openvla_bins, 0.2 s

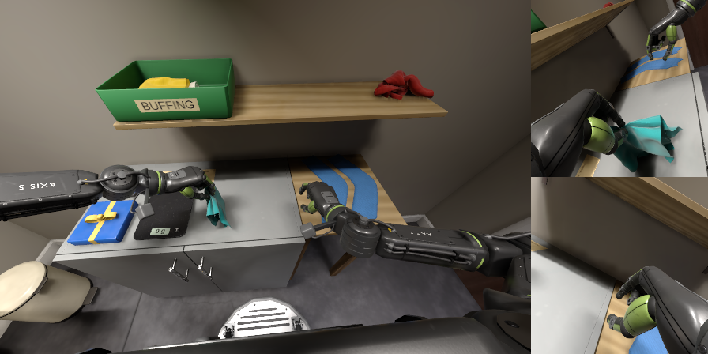R 120 71 568, -26 25 93, -7 -97 24, 17, tips 15 24 124, 15 69 125, 6 43 74, -10 40 66, -21 39 60. L -175 55 550, 31 52 79, -74 66 -14, 0, tips 15 -40 122, 17 -55 123, 7 -45 63, -10 -43 56, -22 -42 51. Base. Camera 1380, 0 -67 -74

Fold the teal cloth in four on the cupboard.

128 128 128 128 128 128 45 128 128 128 128 128 128 128 128 128 128 128 128 128 128 128 129 122 127 130 117 108 0 128 128 128 128 128 128 128 128 128 128 128 128 128 128 128 128 128 128
